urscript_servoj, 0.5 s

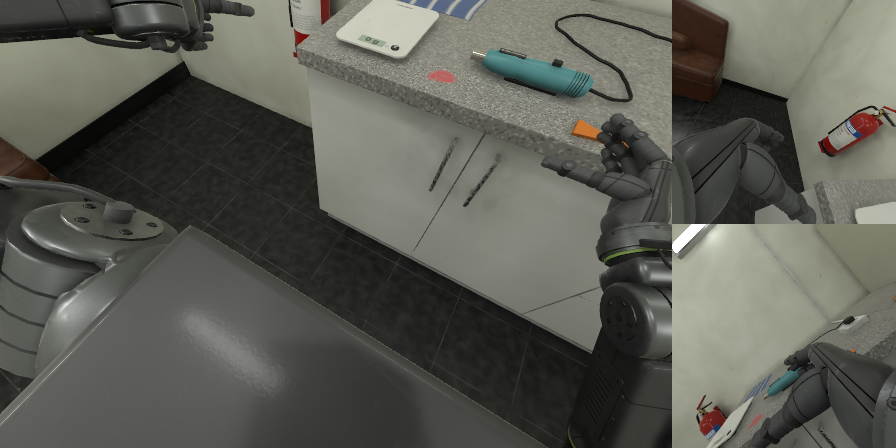R joints 7 20 -12 144 15 -49 94, 472 -91 976, 50 87 -4, 86 -49 17, 81, tips 13 -10 103, 18 89 104, 3 90 105, -11 90 102, -24 88 86. L joints 38 112 -30 139 -129 71 -5, 438 437 1001, 90 -8 -44, 7 -95 32, 81, tips 13 10 103, 18 -89 104, 3 -89 105, -11 -90 102, -24 -88 86. Torso joints 565. Camera 108 35 1218, 42 25 -87, 52 -85 0
servoj([0.1298, 0.3545, -0.2027, 2.5066, 0.2665, -0.8549, 1.6324]) # right
rq_move(0) # right
set_thumb([0.013, -0.010, 0.103]) # right
set_index([0.018, 0.089, 0.104]) # right
set_middle([0.003, 0.090, 0.105]) # right
set_ring([-0.011, 0.090, 0.102]) # right
set_little([-0.024, 0.088, 0.086]) # right
servoj([0.6594, 1.9583, -0.5157, 2.4224, -2.2439, 1.2465, -0.0851]) # left
rq_move(0) # left
set_thumb([0.013, 0.010, 0.103]) # left
set_index([0.018, -0.089, 0.104]) # left
set_middle([0.003, -0.089, 0.105]) # left
set_ring([-0.011, -0.090, 0.102]) # left
set_little([-0.024, -0.088, 0.086]) # left
set_torso([0.565])

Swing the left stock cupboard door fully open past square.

servoj([0.1463, 0.3532, -0.2060, 2.5103, 0.2650, -0.8726, 1.6393]) # right
servoj([0.6628, 1.9595, -0.5040, 2.4158, -2.2295, 1.2488, -0.0982]) # left
set_torso([0.618])
